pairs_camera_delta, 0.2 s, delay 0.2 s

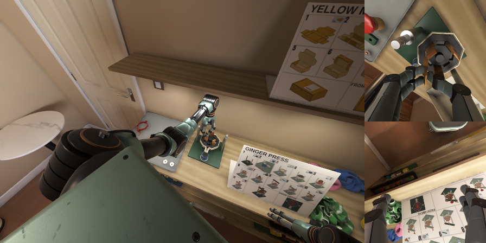R 446 435 508, 17 51 85, -75 -49 44, 126, tips 0 -75 146, 12 74 147, -12 74 147. L 165 81 814, 4 81 58, 94 -23 26, 0, tips 0 10 145, 12 -7 146, -12 -7 146. Base. Head 41 48. Camera 1705, 0 -67 -74

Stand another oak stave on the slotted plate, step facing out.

R: position x=+0 y=+0 z=+0 | L: position x=+0 y=+16 z=+18 rotation rx=+0.1 ry=+0.0 rz=-0.2 grip=-1 thumb thumb_x=+0 thumb_y=-19 thumb_z=-10 index index_x=+0 index_y=+15 index_z=-7 middle middle_x=+0 middle_y=+15 middle_z=-7 | base forward=+0 left=+0 turn_left=+0.0 | head pan=-0.1 tilt=+0.0
